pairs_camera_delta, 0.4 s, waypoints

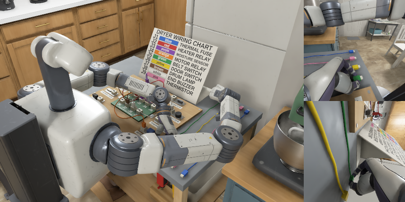R 361 -11 1366, 56 15 81, -73 -38 57, 3, tips 15 34 124, 16 60 125, 6 44 69, -9 40 60, -21 39 54. L 28 193 1082, -43 90 4, -73 -38 57, 4, tips 16 -33 124, 16 -60 126, 6 -44 67, -10 -41 59, -22 -40 54. Base. Camera 789, -2 -82 -57

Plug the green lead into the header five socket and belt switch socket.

R: position x=-1 y=-4 z=-3 grip=-3 thumb thumb_x=+1 thumb_y=+11 thumb_z=-4 index index_x=+1 index_y=-10 index_z=-3 middle middle_x=+0 middle_y=+0 middle_z=-4 ring ring_x=-1 ring_y=+1 ring_z=-3 little little_x=+0 little_y=+1 little_z=-3 | L: position x=+1 y=-6 z=-3 grip=-4 thumb thumb_x=+0 thumb_y=-6 thumb_z=-2 index index_x=+1 index_y=+6 index_z=-1 middle middle_x=+0 middle_y=+0 middle_z=-2 ring ring_x=+0 ring_y=+0 ring_z=+0 little little_x=+0 little_y=-1 little_z=-1 | base forward=+0 left=+0 turn_left=+0.0
